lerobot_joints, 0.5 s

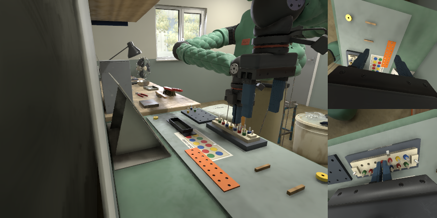R joints 79 -3 -97 78 -100 82 -85, 708 316 935, 0 0 -100, 20 98 0, 5. L joints 89 53 -94 74 -90 86 99, 920 514 1072, 0 0 -100, 98 -20 0, 72. Torso joints 783. Base. Camera 1299 707 1193, -50 -81 -30, -84 54 -3
{"right_j1.pos": 79.4, "right_j2.pos": -3.4, "right_j3.pos": -96.9, "right_j4.pos": 78.2, "right_j5.pos": -99.7, "right_j6.pos": 81.7, "right_j7.pos": -85.4, "right_grip.pos": 4, "left_j1.pos": 89.4, "left_j2.pos": 52.7, "left_j3.pos": -93.6, "left_j4.pos": 73.6, "left_j5.pos": -89.5, "left_j6.pos": 85.6, "left_j7.pos": 99.3, "left_grip.pos": 65, "t1.pos": 783.1, "forward.pos": 0.0, "left.pos": 0.0, "turn_left.pos": 0.0}

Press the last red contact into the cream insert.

{"right_j1.pos": 78.8, "right_j2.pos": -3.6, "right_j3.pos": -97.3, "right_j4.pos": 77.6, "right_j5.pos": -100.1, "right_j6.pos": 81.1, "right_j7.pos": -85.7, "right_grip.pos": 0, "left_j1.pos": 89.4, "left_j2.pos": 52.7, "left_j3.pos": -93.6, "left_j4.pos": 73.5, "left_j5.pos": -89.5, "left_j6.pos": 85.6, "left_j7.pos": 99.2, "left_grip.pos": 65, "t1.pos": 783.0, "forward.pos": 0.0, "left.pos": 0.0, "turn_left.pos": 0.0}
